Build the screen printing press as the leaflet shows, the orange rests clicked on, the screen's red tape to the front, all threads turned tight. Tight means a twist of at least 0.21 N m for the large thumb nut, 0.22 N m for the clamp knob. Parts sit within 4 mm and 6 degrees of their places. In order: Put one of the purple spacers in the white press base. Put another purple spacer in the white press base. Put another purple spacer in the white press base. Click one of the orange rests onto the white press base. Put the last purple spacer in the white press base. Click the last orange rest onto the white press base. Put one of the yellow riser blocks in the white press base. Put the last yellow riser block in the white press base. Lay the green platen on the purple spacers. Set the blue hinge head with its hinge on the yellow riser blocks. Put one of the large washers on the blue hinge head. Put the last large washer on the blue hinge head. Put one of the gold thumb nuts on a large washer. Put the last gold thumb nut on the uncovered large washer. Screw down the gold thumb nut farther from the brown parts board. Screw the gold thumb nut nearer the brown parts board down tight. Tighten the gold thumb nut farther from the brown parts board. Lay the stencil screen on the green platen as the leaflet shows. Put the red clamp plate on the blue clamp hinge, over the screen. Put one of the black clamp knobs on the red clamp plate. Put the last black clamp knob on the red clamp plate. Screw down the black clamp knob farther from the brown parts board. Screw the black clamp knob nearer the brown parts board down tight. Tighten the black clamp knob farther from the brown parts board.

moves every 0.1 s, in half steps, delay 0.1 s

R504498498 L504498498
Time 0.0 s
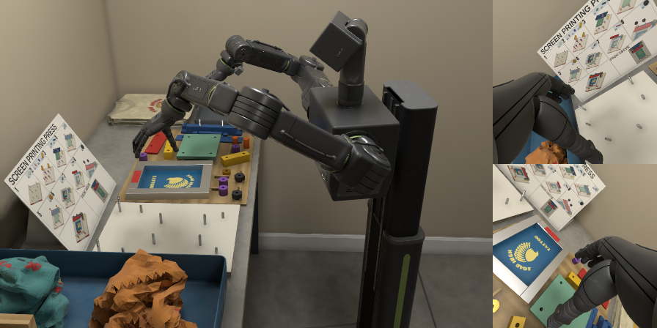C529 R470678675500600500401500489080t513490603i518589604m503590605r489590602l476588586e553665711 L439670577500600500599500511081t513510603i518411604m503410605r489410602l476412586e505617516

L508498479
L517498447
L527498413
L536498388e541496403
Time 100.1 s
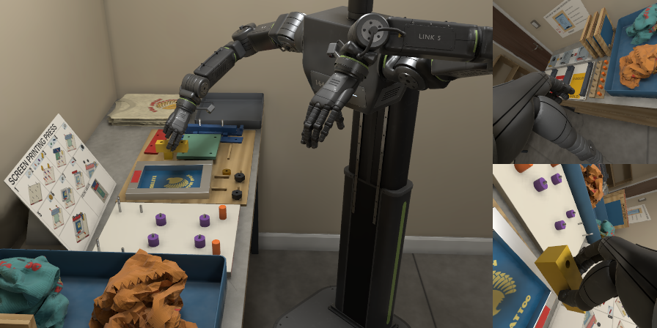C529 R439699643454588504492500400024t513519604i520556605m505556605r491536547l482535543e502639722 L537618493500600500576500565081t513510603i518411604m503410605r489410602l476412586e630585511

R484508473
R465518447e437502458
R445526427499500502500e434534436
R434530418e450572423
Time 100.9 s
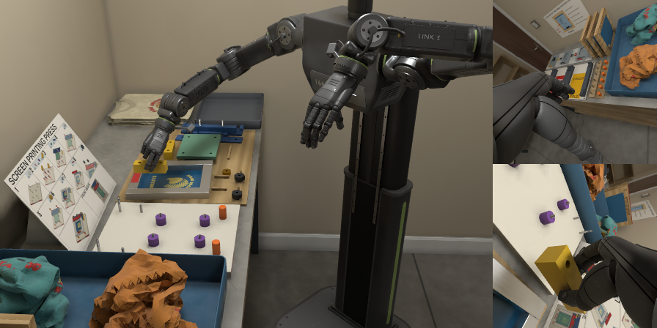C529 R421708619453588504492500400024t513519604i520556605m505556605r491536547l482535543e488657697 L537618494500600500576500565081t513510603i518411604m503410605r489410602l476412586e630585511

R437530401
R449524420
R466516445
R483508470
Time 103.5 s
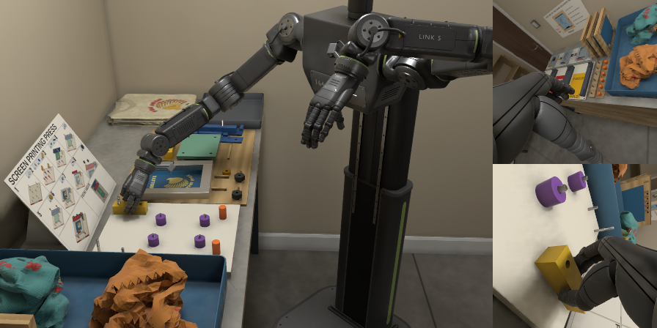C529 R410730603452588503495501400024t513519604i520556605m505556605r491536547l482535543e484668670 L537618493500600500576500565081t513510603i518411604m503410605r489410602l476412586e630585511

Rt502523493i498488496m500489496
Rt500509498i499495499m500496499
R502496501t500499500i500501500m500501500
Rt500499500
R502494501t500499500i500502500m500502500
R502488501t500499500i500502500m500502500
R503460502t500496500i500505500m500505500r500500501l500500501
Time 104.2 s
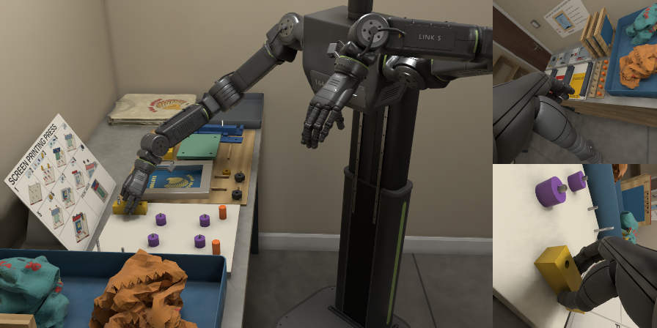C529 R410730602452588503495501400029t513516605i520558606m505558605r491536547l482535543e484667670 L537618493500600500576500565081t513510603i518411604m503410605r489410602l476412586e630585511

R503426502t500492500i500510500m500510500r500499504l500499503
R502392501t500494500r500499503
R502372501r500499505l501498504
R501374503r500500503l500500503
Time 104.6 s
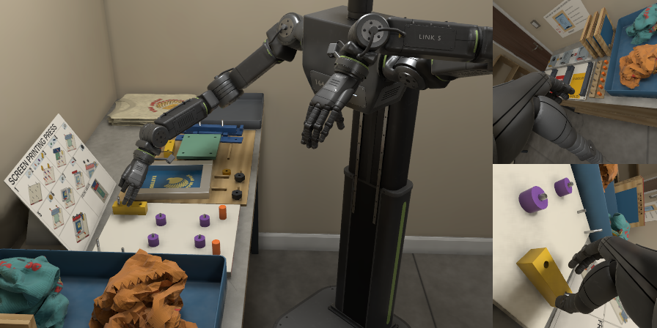C529 R410717603452587503495501400045t513510605i520568606m505568606r491535550l481534545e482663677 L537618493500600500576500565081t513510603i518411604m503410605r489410602l476412586e630585511

R502394501r500501503
R502430501r500500502l500500501
Rt500501500l501500501
hold
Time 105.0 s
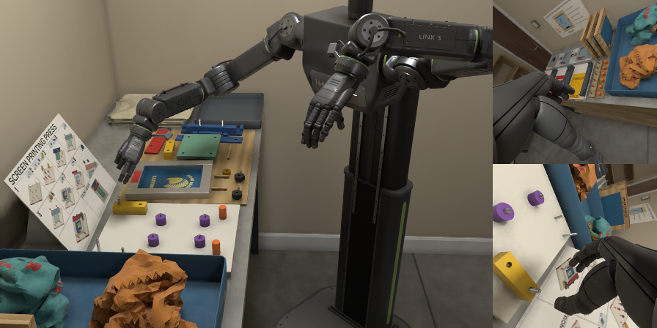C529 R410700603452587503495501400046t513509605i520568606m505568606r491535554l481534548e479659680 L537618493500600500576500565081t513510603i518411604m503410605r489410602l476412586e630585511

Rr500499501
Rl500499501
hold
B503502504
B512508514
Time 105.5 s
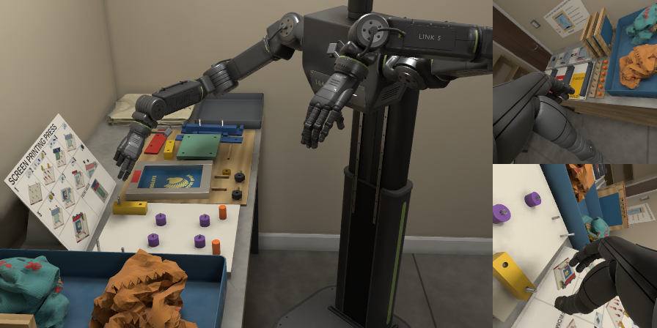C529 R410699602452588503495501400046t513510605i520568606m505568606r491534555l482533550e479659679 L537618493500600500576500565081t513510603i518411604m503410605r489410602l476412586e631585510

B523516527
B534524539
B541529548
B544532552
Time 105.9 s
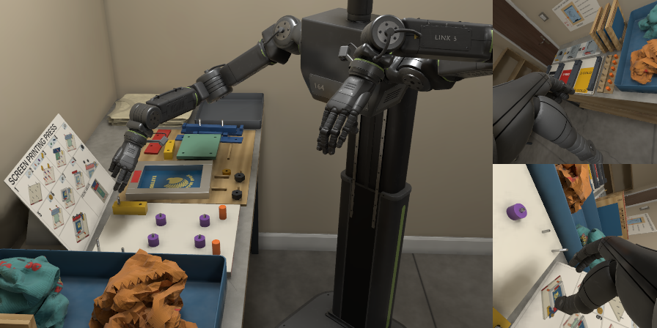C529 R410699574452588498504500400046t513510605i520568606m505568606r491534555l482533550e470659650 L547618477500600500569500572081t513510603i518411604m503410605r489410602l476412586e640585500

B542531551
B538527546
B529521536
B518514523
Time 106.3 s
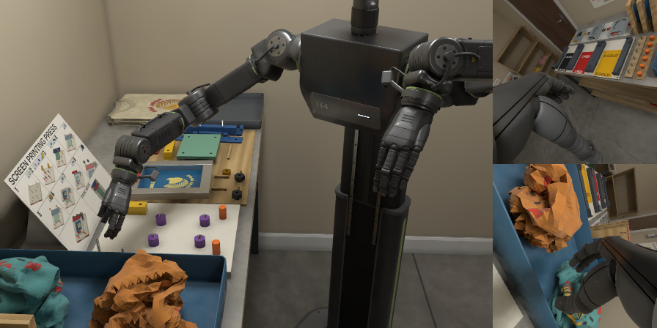C529 R416700524452588492519501402046t513510605i520568606m505568606r491534555l482533550e464659615 L566619449500600501558499582081t513510603i518411604m503410605r489410602l476412586e653585489

hold
hold
hold
hold
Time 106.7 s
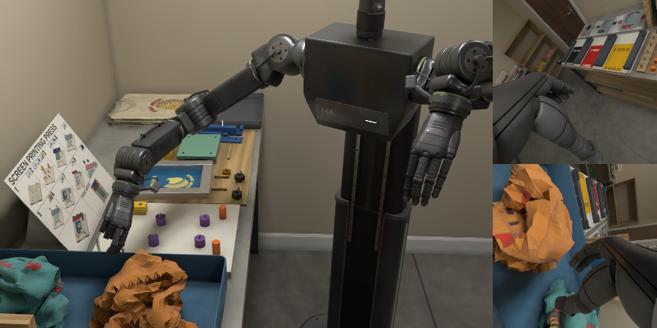C529 R418699518452587490522501402046t513510605i520568606m505568606r491534555l482533550e464659611 L570618447500600500556500583081t513510603i518411604m503410605r489410602l476412586e655585488

hold
hold
R504498498
hold
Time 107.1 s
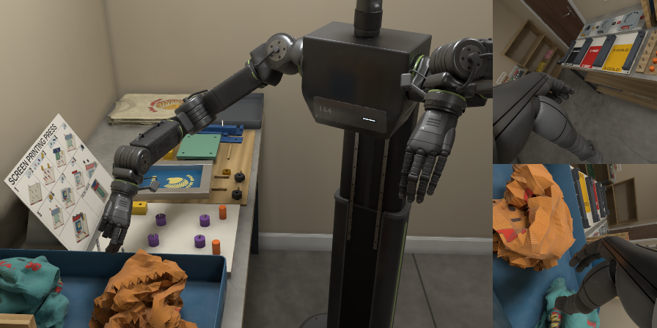C529 R417700518453588490522501402046t513510605i520568606m505568606r491534555l482533550e464659611 L569619446500600500556500583081t513510603i518411604m503410605r489410602l476412586e654585488

hold
hold
hold
hold
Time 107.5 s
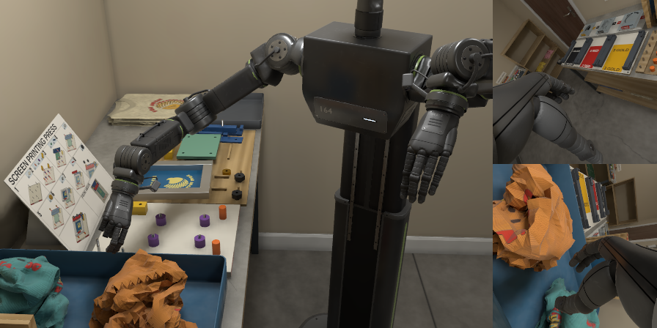C529 R418699518453588490522501402046t513510605i520568606m505568606r491534555l482533550e464659611 L569618447500600500556500583081t513510603i518411604m503410605r489410602l476412586e655585488

R501500506500502500500i500499500m500499500
R504502535500510500500t500501500
R504506571499518497500t500508499i500496499m500496499
R507512611500530496500t500502500i500498500m500497500
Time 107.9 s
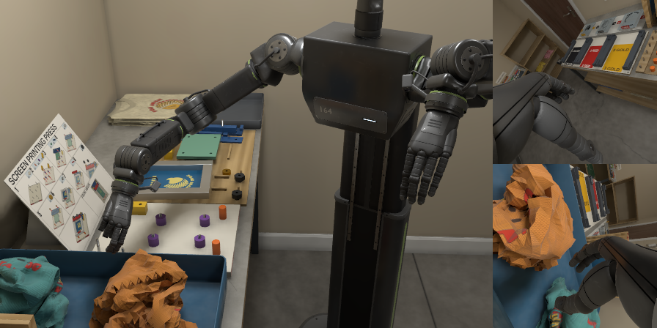C529 R418700519453588491520501402045t513510605i520568606m505568606r491534555l482533550e464659613 L569619446500600500556500583081t513510603i518411604m503410605r489410602l476412586e655585488

R508516636500538496500t500505500i500497500m500496500
R509518650500542496500t501514497i499492499m500492498r500500498l501500498
R509518653499542494500t499500500i500499500m500501500r500500501l501500500e529458618
R509518653500542493500m500503500r500500501e540460613
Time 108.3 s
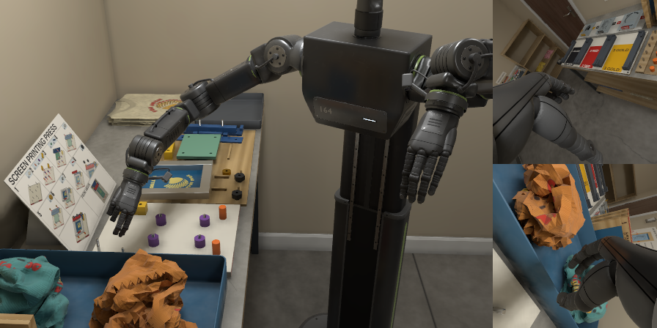C529 R419703544454589502496500400026t514522603i520561605m505561604r491534554l482533549e468652637 L569618447500600500556500583081t513510603i518411604m503410605r489410602l476412586e655585488

R509518653500544493500t499492501m500504501e552470604
R508518655499544494500e567486595
R508518659500544496500e583500589
R507518661500546496500
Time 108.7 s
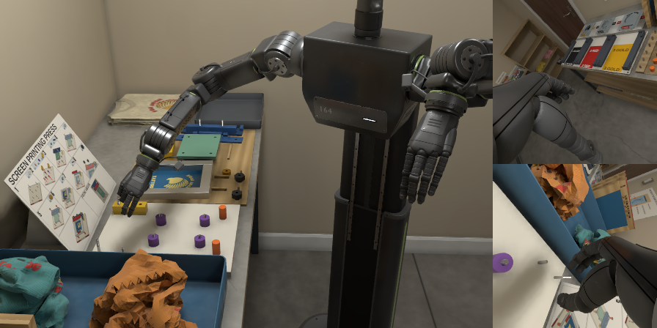C529 R421706567459591510475499403037t512514604i520564605m505565605r491534556l482533550e475649651 L569618446500600500556500583081t513510603i518411604m503410605r489410602l476412586e654585488

R506518662500546496500
R506518662500546496500
R506520662500544496500
R508520662498544496500e608522535
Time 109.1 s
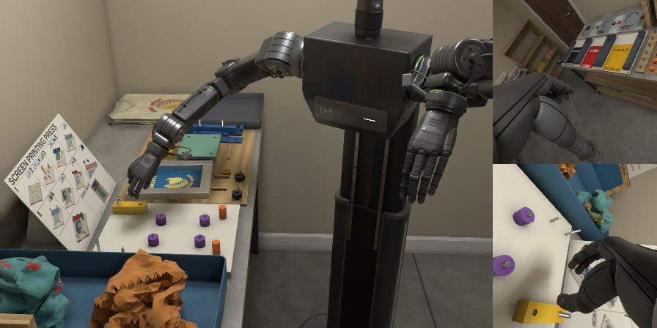C529 R422710598467592520448500415038t512514604i520564605m505565605r491534556l482533550e496650666 L569618446500600500556500583081t513510603i518411604m503410605r489410602l476412586e654585488

R508520662498546496500e613540520
R508522662498546496500e607544507
R511522661498546496500e594540498
R510522663498544496500e580532494
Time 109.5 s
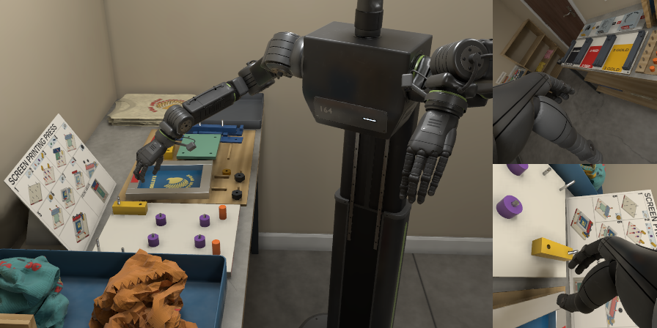C529 R423713625475594525427500431038t512514604i520564605m505565605r491534556l482533550e514656669 L569618446500600500556500583081t513510603i518411604m503410605r489410602l476412586e654585488

R511522661495544497500e567530488
R510522660495546497500e548520492
R511524661495546497500e533508497
R511522661497546498500e520514491
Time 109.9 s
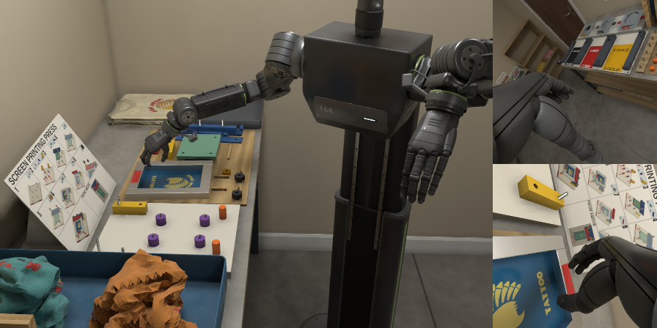C529 R425716652485595527412499452038t512514604i520564605m505565605r491534556l482533550e523659668 L569618446500600500556500583081t513510603i518411604m503410605r489410602l476412586e654585488

R511522661497544498500e509516489
R511524661497544498500e496512491
R512524657496544500500
R509522646496542500500
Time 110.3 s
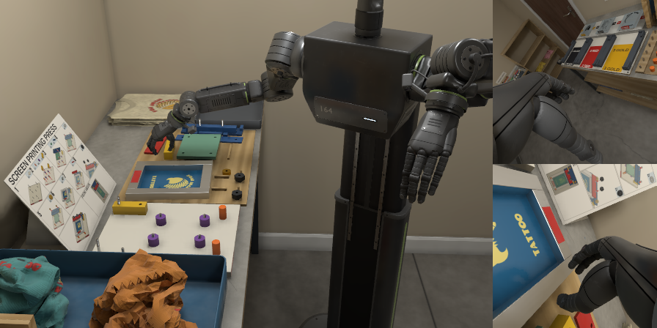C529 R426720680493596528403500477038t512514604i520564605m505565605r491534556l482533550e523660667 L569618446500600500556500583081t513510603i518411604m503410605r489410602l476412586e654585488

R509522631496538500500
R508528600498528499500
R506532568498520499500
R505526537
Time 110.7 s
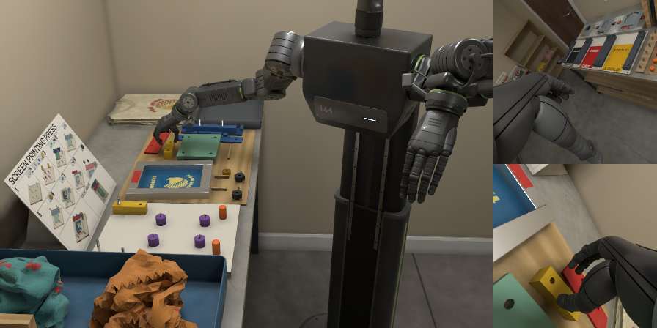C529 R428723699498597526400500495038t512514604i520564605m505565605r491534556l482533550e518659667 L569618447500600500556500583081t513510603i518411604m503410605r489410602l476412586e654585488

R506516516
hold
hold
hold
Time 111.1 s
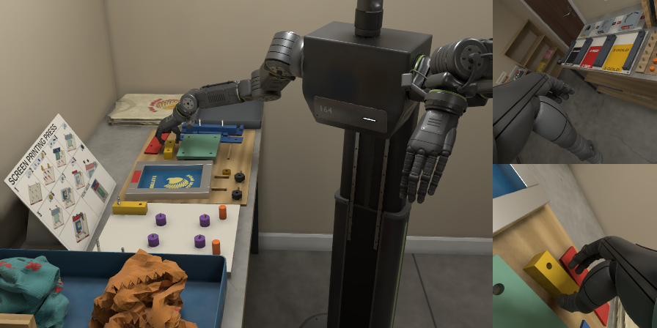C529 R428726704500597526400500500038t512514604i520564605m505565605r491534556l482533550e515659666 L569618446500600500556500583081t513510603i518411604m503410605r489410602l476412586e654585488

hold
R500500500
Re493492493 Le503490499
R497502493
R493508488502500501500
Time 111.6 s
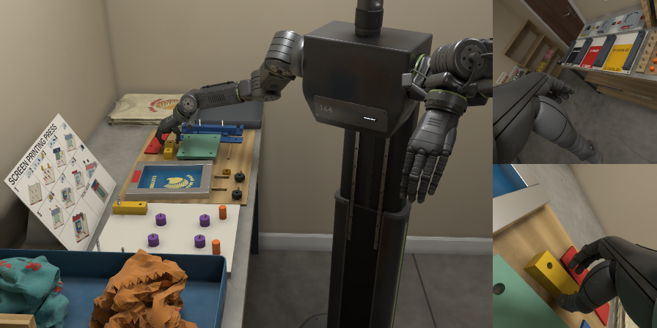C529 R428726704500597526400500500038t512514604i520564605m505565605r491534556l482533550e515659666 L569618447500600500556500583081t513510603i518411604m503410605r489410602l476412586e654584488

R495520490
R497530493
R501534498
R503530499
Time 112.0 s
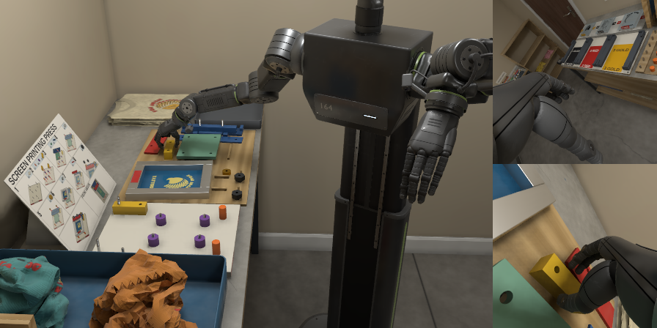C529 R427731702500596526400500500038t512514604i520564605m505565605r491534556l482533550e512660663 L569618446500600500556500583081t513510603i518411604m503410605r489410602l476412586e655583488

R502518501
R502508501
hold
hold
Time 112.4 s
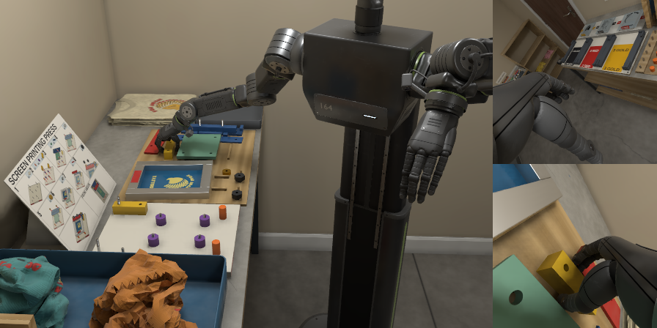C529 R427734702499596526400499500038t512514604i520564605m505565605r491534556l482533550e511661663 L569618447500600500556500583081t513510603i518411604m503410605r489410602l476412586e655583488

hold
Rt500505500i500495500m500495500
R503500499498498499500
Rt500505500i500495500m500495500
R502498501t500504500i500495500m500495500
R502498501t500501500i500495500m500495500
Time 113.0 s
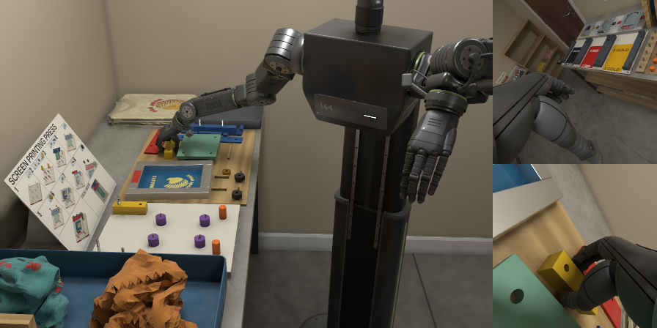C529 R427734702500597526400500499029t512518604i520560605m505560605r491534556l482533550e511661663 L569618446500600500556500583081t513510603i518411604m503410605r489410602l476412586e655583488

Rt500504499i500498499m500498499
Rt501515496i499494498m500495497r500500498l500500499
Rt503525492i498490497m499491496l500500498
Rt503527491i498488497m499489496r500500497
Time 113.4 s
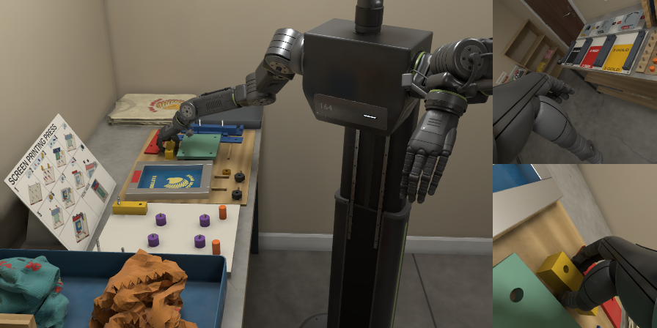C529 R427734702500597526400500499026t512519604i520558605m506558605r491534555l482533549e511661663 L569618447500600500556500583081t513510603i518411604m503410605r489410602l476412586e655583488

Ri498487496m499488495l501500498
Ri499486496m500487496r500500498l501501498
Rr500500498
R500478500r500500498l500500498
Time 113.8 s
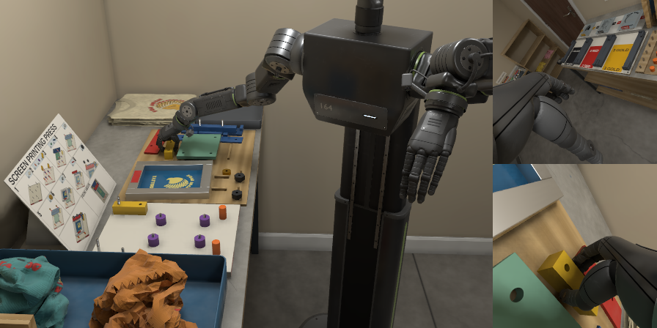C529 R427734702500597526400500499024t513521604i520558605m505558605r492534552l483533546e511661663 L569618447500600500556500583081t513510603i518411604m503410605r489410602l476412586e655583488

R500444500
R499408487500498500500r500500498l500500498
R498382463500492500500
R493390425500482500500e549486517
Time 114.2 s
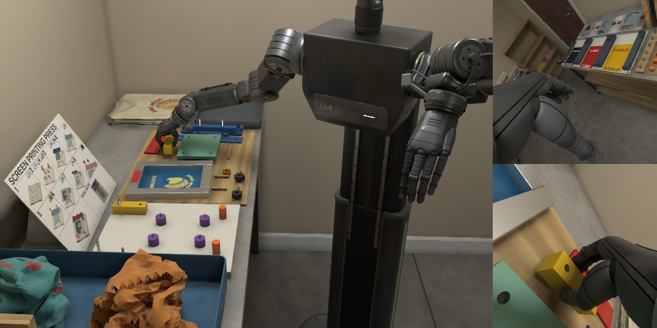C529 R427724701500597526400500498024t513521604i520557605m506558605r492534550l482533544e517657667 L569618447500600500556500583081t513510603i518411604m503410605r489410602l476412586e654583488

R490424385500468500500m499488495r500501498l500501499e535504501
R485460356500458500500e520516491
R482484339500452500500
R480496333498450499500
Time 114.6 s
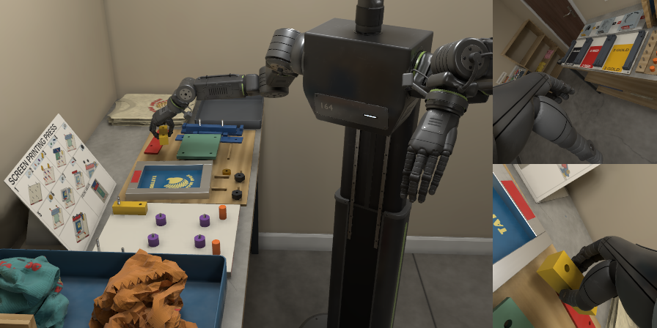C529 R425711685496596526401500483024t513521604i520557605m505558605r492534548l482534543e521657667 L570618447500600500556500583081t513510603i518411604m503410605r489410602l476412586e655583488

R480500333498450499500
R482502334498452499500
R482500334498452499500
R482500334498452499500
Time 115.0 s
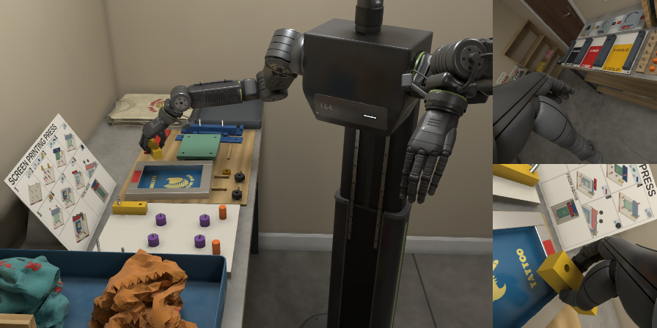C529 R421711653488596524412501453024t513521604i520557605m505558605r492535548l482534543e517660665 L569618446500600500556500583081t513510603i518411604m503410605r489410602l476412586e654583488

R480500333497452501500
R480500333497452501500
R480500333497452501500
R482500334498452499500
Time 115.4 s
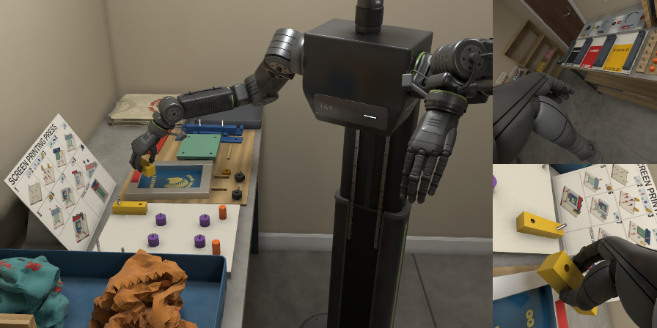C529 R417711624482596519428501430024t513521604i520557605m505558605r492535548l482534543e506661661 L569618446500600500556500583081t513510603i518411604m503410605r489410602l476412586e655583488

R481498336498452499500
R481498336498452499500
R481498336497452501500e406502431
R481498336497450501500e407502419
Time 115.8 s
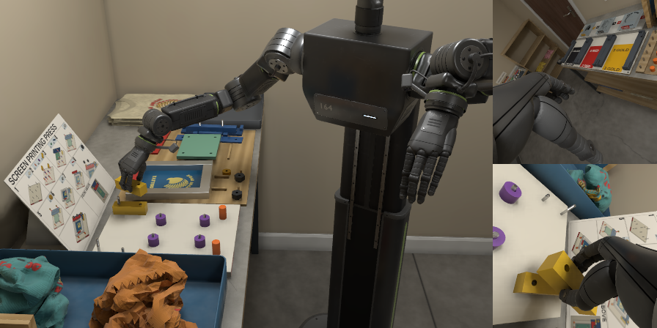C529 R413712596478597514451501413024t513521604i520557605m505558605r492535548l482534543e491662652 L569618446500600500556500583081t513510603i518411604m503410605r489410602l476412586e655583488

R480496338497452501500e410500407
R479496342498454499500e418500398
R482494353497456501500e429502391
R485502379499464502500e448506398
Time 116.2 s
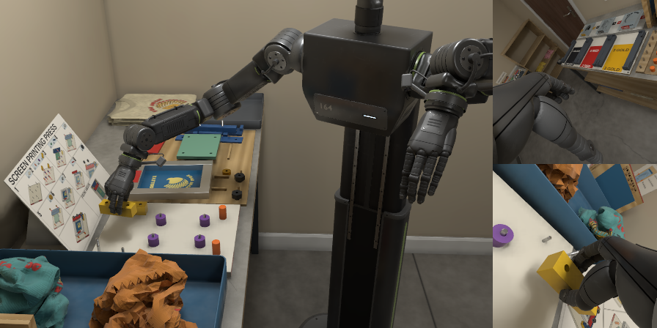C529 R409712568476597507477501403024t513521604i520557605m505558605r492535548l482534543e476662635 L569618446500600500556500583081t513510603i518411604m503410605r489410602l476412586e655583488

R490514411499472502500
R495518445
R498512473497492501500
hold
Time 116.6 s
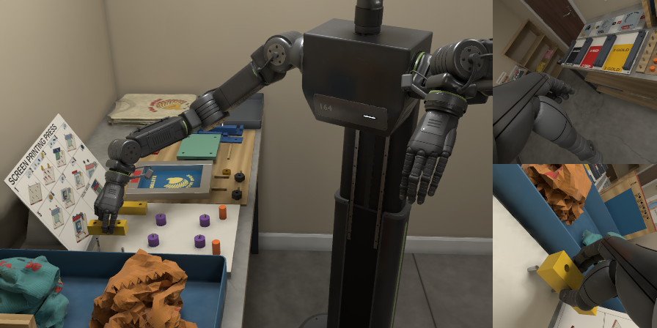C529 R407714553475597503492501400024t513521604i520557605m505558605r492535548l482534543e472663624 L569618446500600500556500583081t513510603i518411604m503410605r489410602l476412586e655583488

hold
hold
hold
R505502496501500503500e504492490 Le499488497
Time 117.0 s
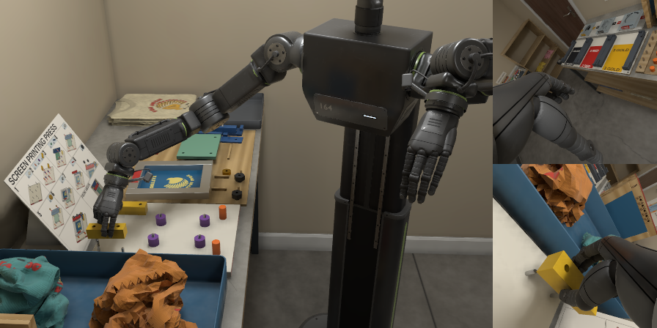C529 R407715552475597502492500400024t513521604i520557605m505558605r492535548l482534543e472664624 L569618446500600500556500583081t513510603i518411604m503410605r489410602l476412586e655583488

R508504491501502506500
R507506493
R507510497
R504520500
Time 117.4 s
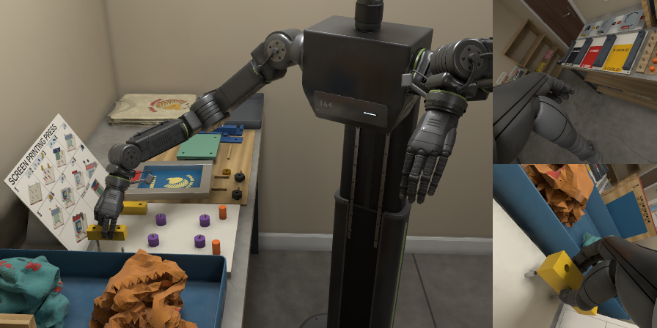C529 R408716551473596503492501400024t513521604i520557605m505558605r492535548l482534543e473663623 L569618446500600500556500583081t513510603i518411604m503410605r489410602l476412586e655582488

R502530501
R502536501
R502538501
R502538501
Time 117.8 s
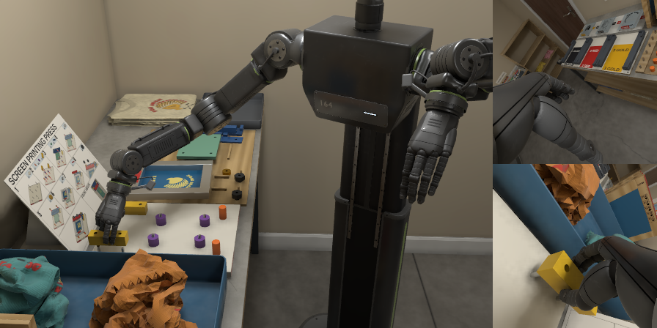C529 R408721550473596503491500400024t513520604i520557605m505558605r492535548l482534543e474665620 L569618446500600500556500583081t513510603i518411604m503410605r489410602l476412586e655582488

R502538501
R501538503
R502536501
R502526501
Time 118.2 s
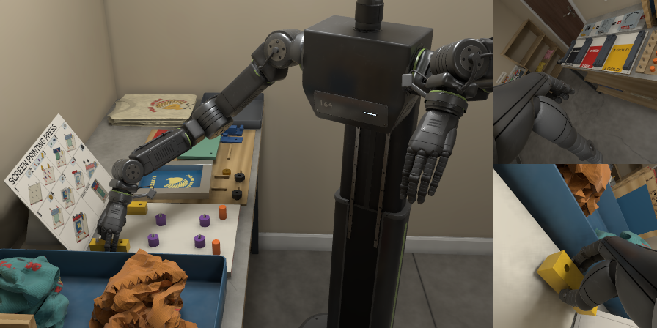C529 R408728550473596503492500400024t513520604i520557605m505558605r492535548l482534543e475666617 L569618446500600500556500583081t513510603i518411604m503410605r489410602l476412586e655582488

hold
hold
hold
hold
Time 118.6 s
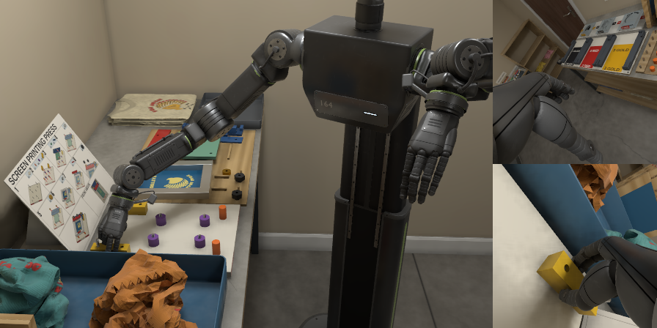C529 R408730550473596503492500400024t513520604i520557605m505557605r492535548l482534543e476667616 L569618446500600500556500583081t513510603i518411604m503410605r489410602l476412586e655582488

R502498501t502520494i498490497m500491496r500501500
R503496502t500507499i499497499m500497499
Rt500499500i500501500m500501500r500499500
R502494501t500499500i501501500m500501500r500499500
Rt500499500i501502500m500502500
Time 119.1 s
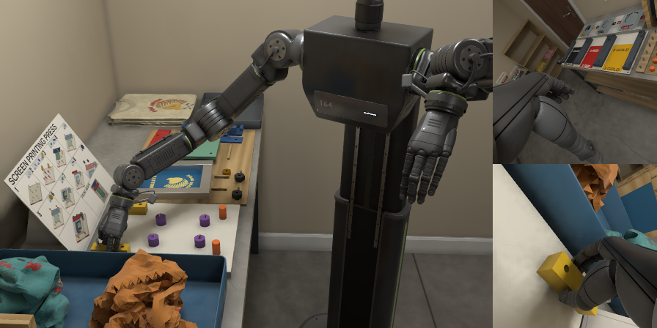C529 R408730550473596503491501400028t512518604i520559605m506559605r492534548l482534543e476667617 L569618446500600500556500583081t513510603i518411604m503410605r489410602l476412586e655582488

R502490501t500498500i500502500m500502500
R502466501t500495500i500505500m500505500r500500501l500500501
R501438503t500492500i500508500m500508500l500499503
R501420503i500507500r500500504
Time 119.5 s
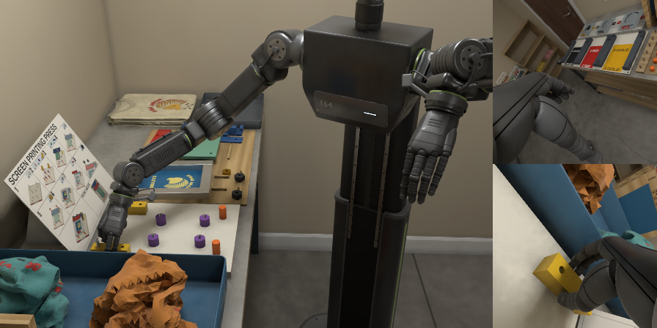C529 R408725550473596503491501400038t512514605i520564605m506564605r492534549l482534544e475666619 L569618446500600500556500583081t513510603i518411604m503410605r489410602l476412586e655582488

R502420501l501499505
R502444501t500499500
R502470501r500500502
hold
